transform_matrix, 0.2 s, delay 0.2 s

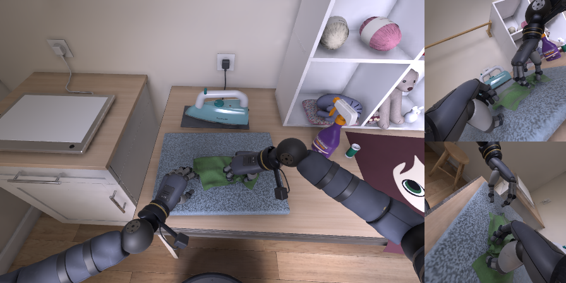R 465 -90 783, 18 1 -98, 15 99 4, 33, tips 15 23 125, 24 71 125, 6 71 125, -10 40 66, -21 39 60. L 431 61 800, 51 -38 -77, -75 23 -61, 29, tips 15 -25 124, 21 -69 125, 4 -69 125, -13 -70 121, -28 -72 109. Base. Head 0 50. Camera 127 0 1377, 64 0 -77, 0 -100 0
right matrix: -0.973 0.147 0.178 0.465 0.152 0.988 0.015 -0.090 -0.173 0.041 -0.984 0.783; gripper: 0.033; thumb: 0.015 0.023 0.125; index: 0.024 0.071 0.125; middle: 0.006 0.071 0.125; ring: -0.010 0.040 0.066; little: -0.021 0.039 0.060
left matrix: -0.409 -0.754 0.514 0.431 -0.897 0.231 -0.375 0.061 0.164 -0.615 -0.771 0.800; gripper: 0.029; thumb: 0.015 -0.025 0.124; index: 0.021 -0.069 0.125; middle: 0.004 -0.069 0.125; ring: -0.013 -0.070 0.121; little: -0.028 -0.072 0.109
base: 0.000 0.000 0.000
head: 0.000 0.874

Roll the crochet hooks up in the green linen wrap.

right matrix: -0.974 0.138 0.177 0.464 0.143 0.990 0.016 -0.090 -0.173 0.041 -0.984 0.779; index: 0.024 0.072 0.125
left matrix: -0.409 -0.754 0.514 0.431 -0.897 0.231 -0.376 0.062 0.164 -0.615 -0.771 0.800; index: 0.021 -0.070 0.125
head: 0.000 0.872
